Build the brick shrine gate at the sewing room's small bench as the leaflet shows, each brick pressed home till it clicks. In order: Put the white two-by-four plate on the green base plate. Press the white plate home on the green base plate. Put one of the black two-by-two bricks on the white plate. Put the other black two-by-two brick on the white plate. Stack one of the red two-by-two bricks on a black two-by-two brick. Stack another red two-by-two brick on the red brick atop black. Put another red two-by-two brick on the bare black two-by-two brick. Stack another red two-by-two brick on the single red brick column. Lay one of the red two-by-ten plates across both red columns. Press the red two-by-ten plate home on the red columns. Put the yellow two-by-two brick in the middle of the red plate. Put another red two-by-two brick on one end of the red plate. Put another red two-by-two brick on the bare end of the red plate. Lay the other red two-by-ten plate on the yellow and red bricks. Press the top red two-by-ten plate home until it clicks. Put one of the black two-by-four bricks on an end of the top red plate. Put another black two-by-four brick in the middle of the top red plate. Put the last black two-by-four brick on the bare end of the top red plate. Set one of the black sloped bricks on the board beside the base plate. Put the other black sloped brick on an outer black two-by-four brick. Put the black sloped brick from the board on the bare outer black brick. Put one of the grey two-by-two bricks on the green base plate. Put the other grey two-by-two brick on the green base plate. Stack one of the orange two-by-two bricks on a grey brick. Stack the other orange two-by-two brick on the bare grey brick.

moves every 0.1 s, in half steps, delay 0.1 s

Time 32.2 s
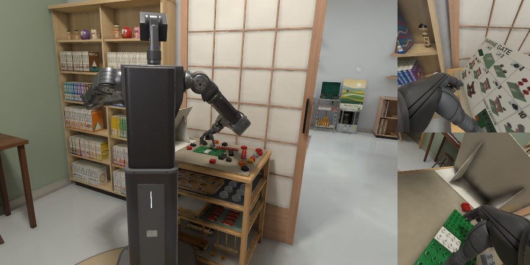C515 R518628660500600500411500545081t513492604i520588605m505588605r492534555l482533550e555576580 L412591688556575465461487409080t513510603i518411604m503410605r489410602l476412586e353554612

R525474461500510500500t500514500i500487500m500488500
R542474437500514500500t500512500i500489500m500488500
R558476415500520500500t500506500i500489500m500488500
R564480402500524500500t500506500i500494500m500493500
R567484396500526500500i500495500m500495500e539438386
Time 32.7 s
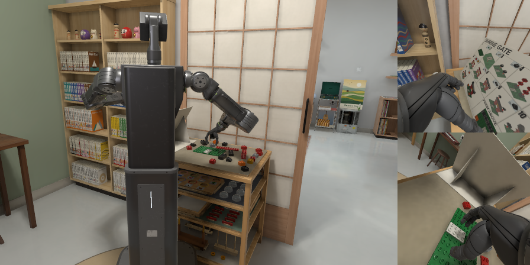C515 R528623647500600501417500556047t513510604i520569605m505569605r492534555l482533550e565568565 L412591688556575465461487409080t513510603i518411604m503410605r489410602l476412586e353554612

R569488394498526500500t500504500i500499500m500499500e522448381
R571494394498526500500t500510499i499496500m500496499r500500499l500500499
R573498392498526500500t500501500i500499500m500499500r500500501l500500501
R575500391500528500500t500498500i500499500m500499500r500500501l500500501
R575502391500528498500e440502378
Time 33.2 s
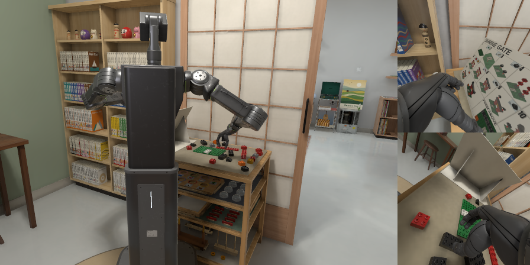C515 R544621624499600501430499571039t513515604i520566605m505567605r492534556l482533550e565560538 L412591688556575465461487409080t513510603i518411604m503410605r489410602l476412586e353555612

R575506391498528498500e413530388
R575510389498528498500e398542403
R575514389498528500500e397542421
R573520390498526500500e410530436
R567526398498524500500e431514451
